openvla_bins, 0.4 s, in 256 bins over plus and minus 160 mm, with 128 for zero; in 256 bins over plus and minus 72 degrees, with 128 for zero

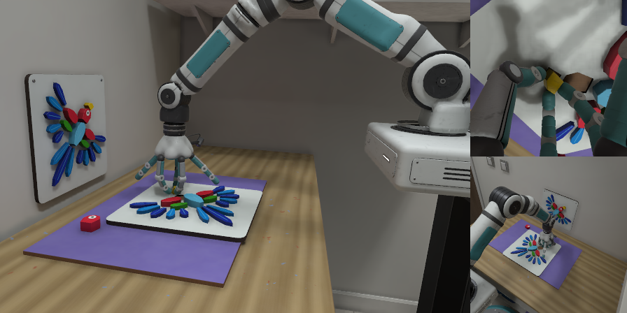R -169 86 976, -4 97 23, -6 22 -97, 23, tips 0 -19 147, 112 -37 130, 12 15 147, -11 16 147, -112 -36 130. Base. Camera 350, 5 -97 -23

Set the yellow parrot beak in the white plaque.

131 127 132 128 144 132 46 128 126 128 128 128 128 129 130 128 126 131 128 128 128 128 128 128 128
